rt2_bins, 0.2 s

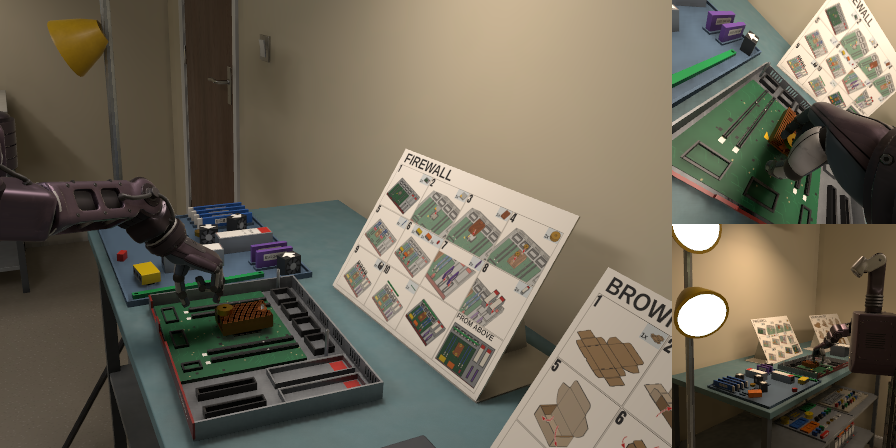R 262 -434 66, 0 0 -100, 88 -48 0, 23, tips 13 15 104, 13 64 105, 5 36 62, -8 33 55, -18 32 50. Base. Camera -354 -1190 554, 74 58 -34, 63 -78 4

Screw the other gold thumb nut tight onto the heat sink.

0 137 140 137 128 128 134 181 128 128 128 128 128 128 128 128 128 128 128 128 128 128 128 128 128 128
